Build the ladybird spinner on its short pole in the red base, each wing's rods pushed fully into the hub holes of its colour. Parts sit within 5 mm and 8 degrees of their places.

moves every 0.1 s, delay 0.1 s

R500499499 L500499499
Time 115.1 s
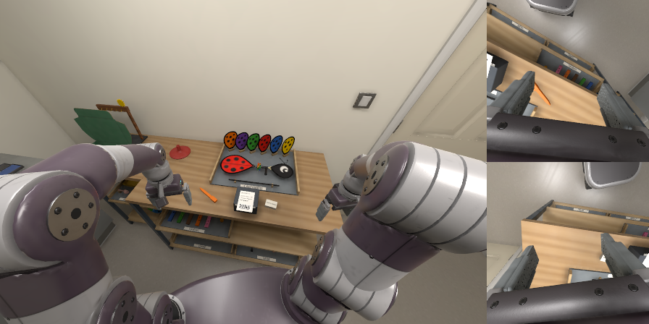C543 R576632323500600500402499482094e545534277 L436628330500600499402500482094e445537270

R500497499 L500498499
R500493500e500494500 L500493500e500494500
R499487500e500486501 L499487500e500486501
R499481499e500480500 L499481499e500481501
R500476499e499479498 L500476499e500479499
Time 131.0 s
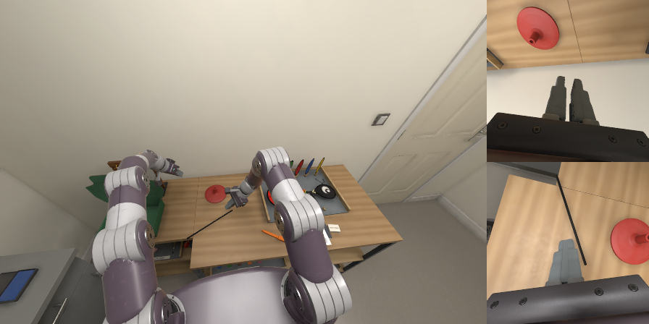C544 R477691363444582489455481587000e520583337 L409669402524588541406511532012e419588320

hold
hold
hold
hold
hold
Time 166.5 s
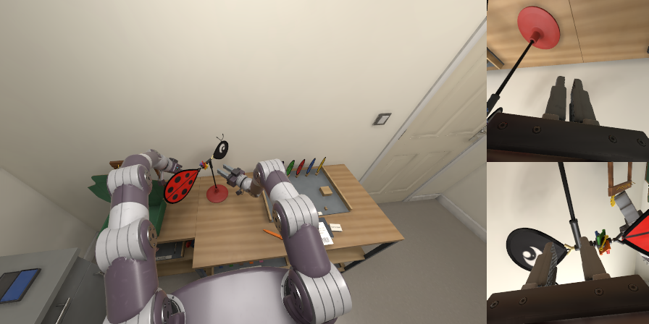C544 R472661404424500565435495424036e522597340 L412669403524588541406511532012e421587321

R555498483497516503500
R556498483497516503500e519488500 Le500503501
R556499482496516502500
R556499482496516502500
R556499482495517502500
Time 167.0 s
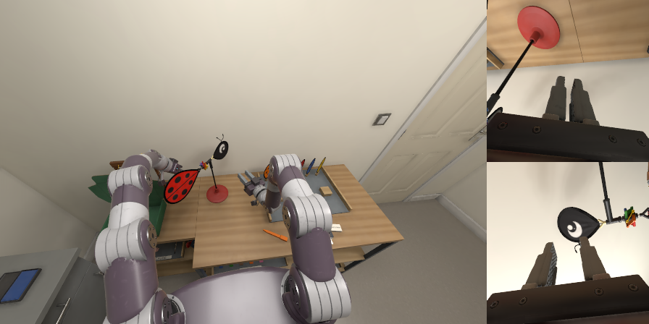C544 R502661395447503585416487448036e534590339 L412670403524588541406511532012e421587321

R557500482494517501497
R557500482494518501500
R558500483494518501500
R557501483493518502500
R556501482493519502500
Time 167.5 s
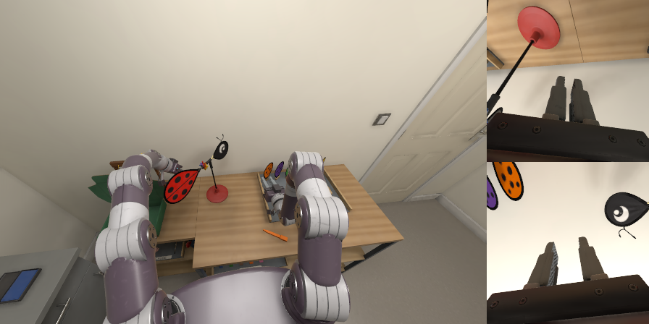C544 R533661386477514596404480479033e547585335 L412670403524588541406511532012e421587321

R555500482494519502500
R555501481495519502500
R554501481495519502500
R554501482494519502500
R553501482494520502500
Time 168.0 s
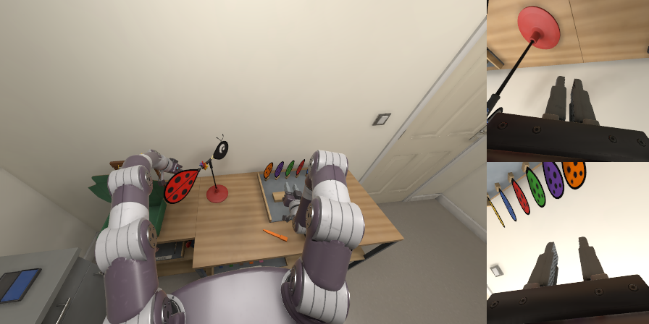C544 R562662377509524597404477515033e560580330 L412670403524588541406511532012e421587321

R552501481495520502500
R552501481496519502500e519492492 Le500503501
R553501480495519502500e520491492 Le500504500
R553501479495519503500
R552501479496520503500
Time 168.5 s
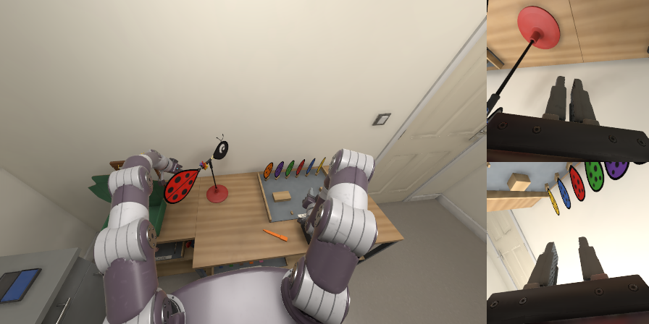C544 R590663367540534585416476549033e571575324 L412670403524588541406511532012e421588321

R552502479495520503500
R553502479495519503500
R553502478495519503500
R554502478496520504500
R554503477496520504500
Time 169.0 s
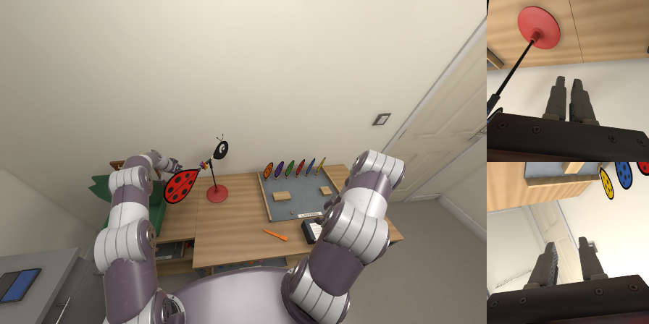C543 R619665356564544563440477577033e580570317 L412670403524588541406511532012e421588321

R554503476495519504500
R554503476495518505500
R554504476495518505500
R554505476495518505500
R553505476495518505497
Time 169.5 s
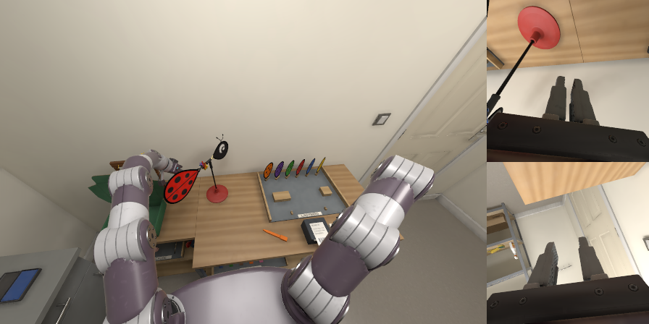C543 R649668345577554535471481594033e589570310 L412670403524588541406511532012e420588321

R552507476495518506500
R551508477494518506500
R549510477493517506500 L498499496
R546512479493517507500 L496499492
R538514482494515507500 L494498487
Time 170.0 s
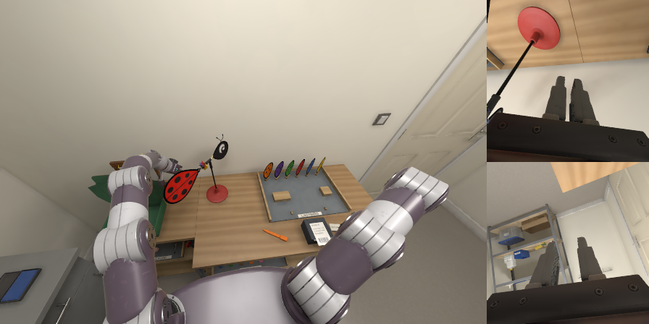C543 R676674333576565502505492600030e599579308 L411669402524588541406511532012e420587320

R528515487494513506500 L493499484
R517511491495509505500 L494499486
R508507495497505503500 L495499490
R503503498499503501500 L496499495
R500500499
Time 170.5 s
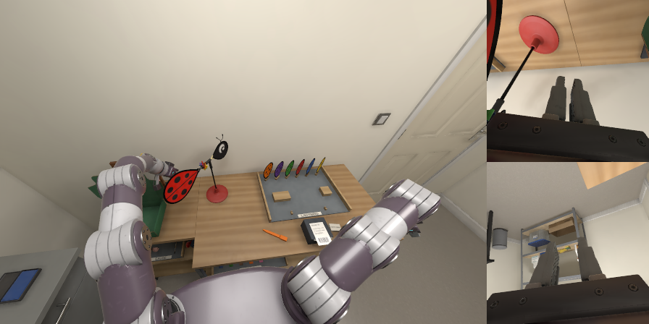C543 R685680329569571486519500598030e604589310 L409669396524588541406511532012e418583317

R499499499500500500500 L500500498
hold
hold
B498498505
B496495513
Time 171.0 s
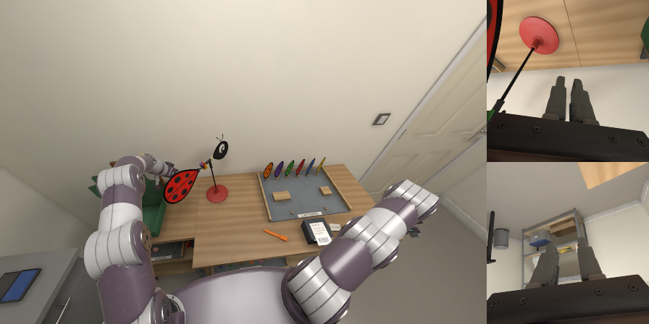C543 R685680329569571486520500598030e604589310 L409669396524588541406511532012e419583317

B493492522
B490489531
B487485540
B485482548
B483479555
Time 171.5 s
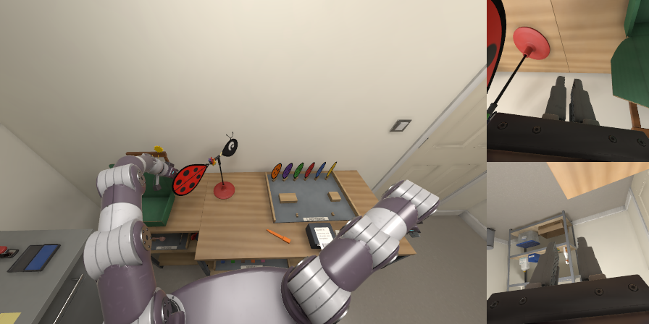C544 R686680329569571486520500598030e604589308 L409669396524588541406511532012e419583319

B481477561
B479475567
B478473572
B477471576
B476470578
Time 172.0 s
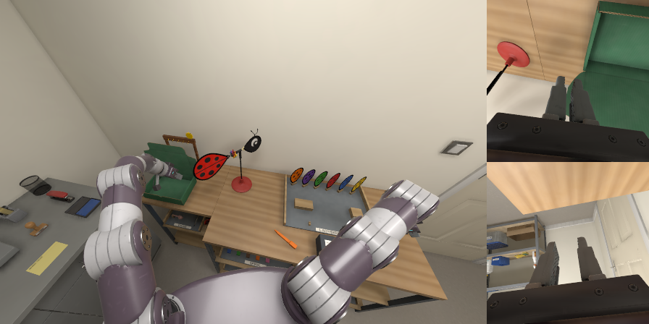C543 R685680329569571486520500598030e604590310 L409669396524588541406511532012e419583317

B476470579
B476470580
B476470580
B476470578
B477471575
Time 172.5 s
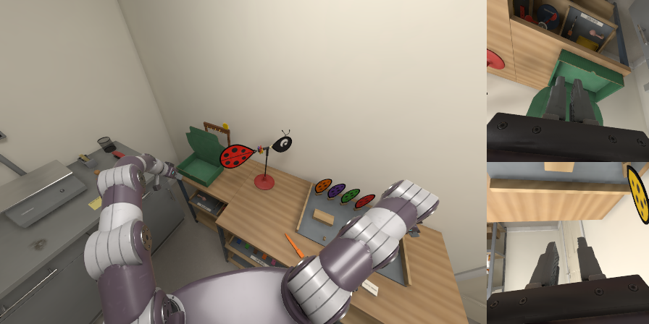C543 R685680329569571486520500598030e604590310 L409669396524588541406511532012e419583317

B478473572
B480475567
B481477561
B483480554
B485483546
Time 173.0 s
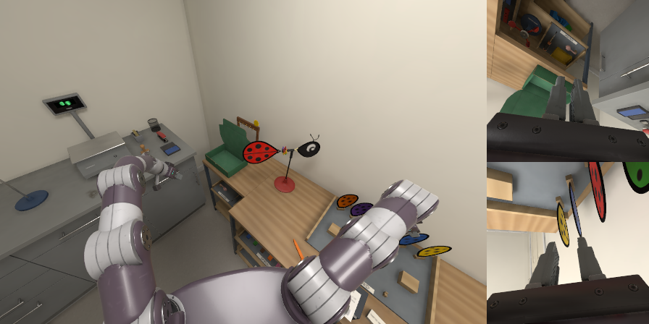C543 R685680329569571486520500598030e604589310 L409669396524588541406511532012e418583317

B488486538
B491489530
B493492522
B496495513
hold
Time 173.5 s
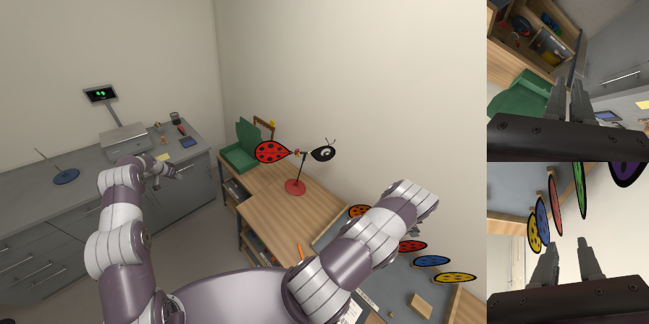C543 R685680329569571486520500598030e603589310 L409669396524588541406511532012e418583318

hold
hold
hold
hold
R503504495
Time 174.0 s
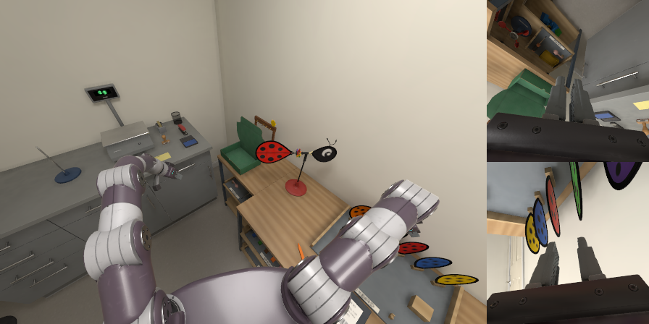C543 R685680329569571486520500598030e604589310 L409669396524588541406511532012e419583317

R506509492
R510516488500501500500
R514522484
R517525484501501499500
R517524486501501499490
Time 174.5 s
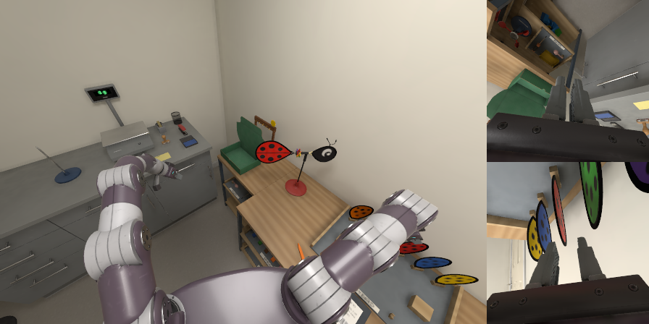C543 R692690323569571485521500598030e609600307 L409669396524588541406511532012e419583317

R517521490
R516516493
R512512496
R508507498
R504503498
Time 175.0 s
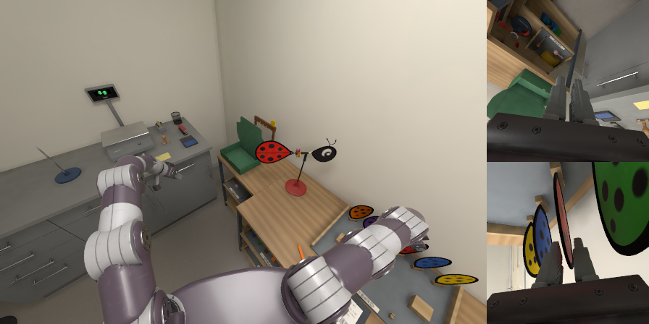C543 R699700320569571485522500598020e611614304 L409669396524588541406511532012e418583317

hold
hold
R499498499500500500480
hold
hold
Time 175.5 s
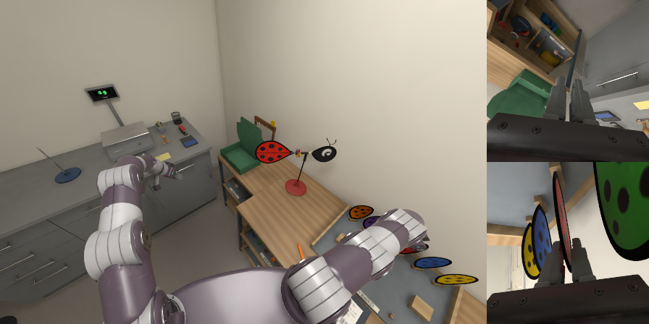C543 R700700320569571485522500598007e611615304 L409669396524588541406511532012e418583317

hold
R499497499
R499492499
R499486499
R499478498
R499471498
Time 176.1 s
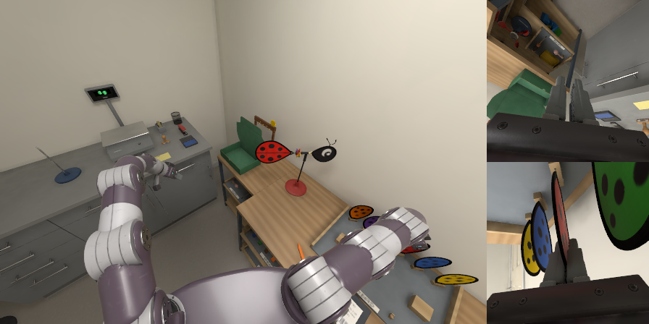C543 R700697320569571485522500598007e611612304 L409669396524588541406511532012e418583317

R498461498
R498452498
R498447498
R498446498
R499448498
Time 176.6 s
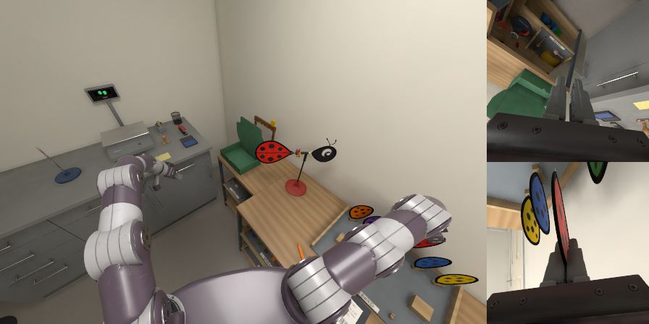C543 R700672320569571485521500598007e608589302 L409669396524588541406511532012e418583317

R499453498
R499465499
R499478499
R500489499
hold
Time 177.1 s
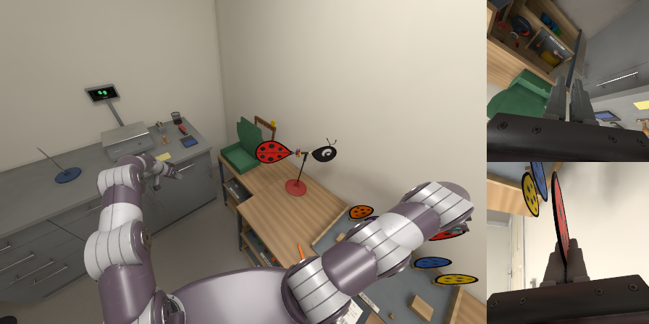C543 R700654320569571485522500598007e605580301 L409669396524588541406511532012e419583317

hold
hold
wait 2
R497498498
hold
hold
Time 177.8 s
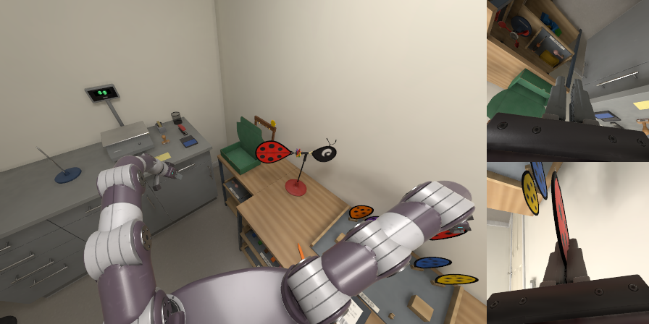C543 R700654319569571485522500598007e605579301 L409669396524588541406511532012e418583317

R498499499
hold
hold
B501501498
B503503493
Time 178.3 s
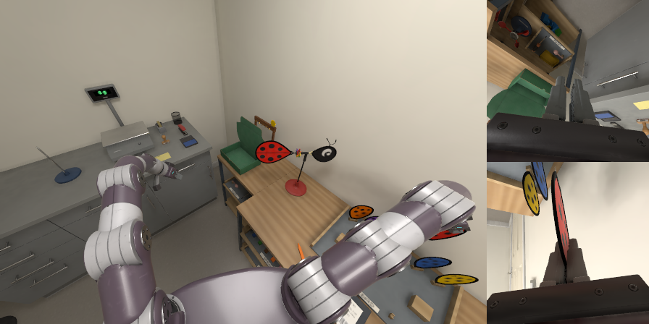C543 R699654320569571485522500598007e605579301 L409669396524588541406511532012e418583317

B505506484
B508509475
B512512466
B515515457
B518517450
